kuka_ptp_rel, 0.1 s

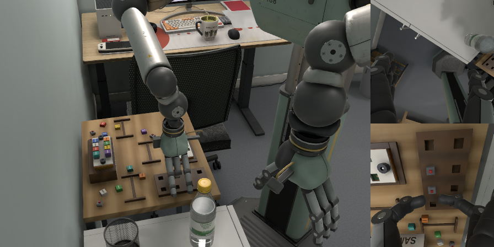R joints 69 25 -103 97 -70 -22 96, 436 -96 857, 0 -1 -100, 44 90 0, 20, tips 0 -20 129, 23 103 129, 0 18 131, -23 101 130. L joints -51 133 38 114 -61 15 -120, 484 309 1095, 0 0 -100, 0 -100 0, 126, tips 0 76 145, 23 -74 147, 0 -74 147, -23 -74 147. Torso joints 872. Camera 935 525 1629, -53 -60 -60, -76 65 1

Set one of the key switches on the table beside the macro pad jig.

R: PTP_REL {A1 -0.82, A2 -0.24, A3 -0.20, A4 -1.33, A5 0.87, A6 -0.08, A7 -0.84}
